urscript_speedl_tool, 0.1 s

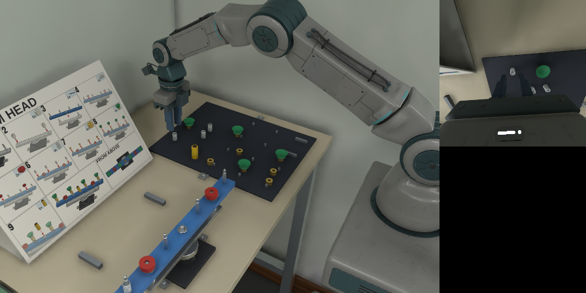R -118 681 1004, 1 100 0, 51 0 86, 26. Base. Camera 738, 1 60 80, 100 -2 0

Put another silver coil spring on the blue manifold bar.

speedl(in_tool([0.001, -0.002, 0.022, 0.00, 0.00, 0.00]), a=5)
rq_move(194)
set_base([0.000, 0.000, 0.00])
